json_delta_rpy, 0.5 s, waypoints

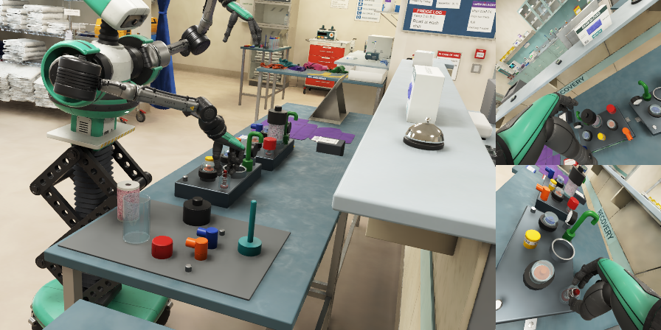R 508 -183 100, 0 -4 -100, 59 81 -3, 22, tips 15 27 124, 24 64 125, 6 66 125, -10 41 61, -22 40 55. L 426 252 447, 0 0 -100, -100 0 0, 96, tips 15 12 123, 21 -106 124, 4 -106 125, -13 -107 122, -28 -104 102. Base. Camera 818 -1459 575, -18 93 -33, 97 21 8

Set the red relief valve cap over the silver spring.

{"right": {"position": {"x": -4.1, "y": -26.6, "z": 34.7}, "grip": 0.46, "thumb": {"thumb_x": 0.5, "thumb_y": -13.1, "thumb_z": 0.0}, "index": {"index_x": 0.0, "index_y": 15.0, "index_z": 0.0}, "middle": {"middle_x": 0.0, "middle_y": 13.2, "middle_z": 0.1}, "ring": {"ring_x": 0.1, "ring_y": 0.6, "ring_z": 4.4}, "little": {"little_x": 0.9, "little_y": -1.0, "little_z": 3.5}}, "left": {"position": {"x": 0.2, "y": -0.1, "z": -0.5}, "rotation": {"roll": -0.3, "pitch": 0.1, "yaw": -0.1}}, "base": {"forward": 0.0, "left": -0.1, "turn_left": 0.0}}
